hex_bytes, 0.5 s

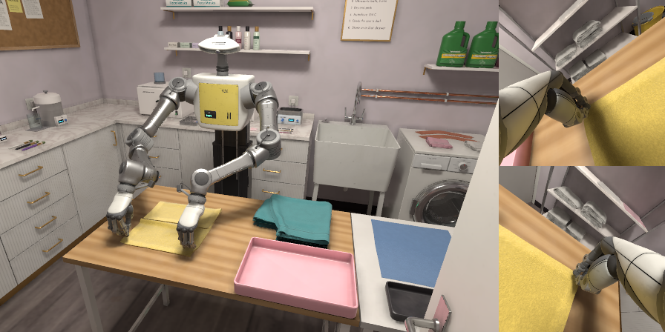R -454 688 953, 0 100 0, -25 0 -97, 0, tips 18 45 132, 26 56 136, 6 54 135, -11 55 131. L -209 690 890, 0 100 0, 25 0 97, 0, tips 18 -47 131, 26 -57 136, 6 -49 132, -11 -55 131. Base. Camera 730, 1 40 92, 100 -2 0

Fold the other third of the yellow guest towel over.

80B7B581D80080080084B7CF6BB80D7FC98380680D97680A7FF95D7FE80684C81380080080082E7C69518167FB6967FD80069480C7FF6A37FE800800800
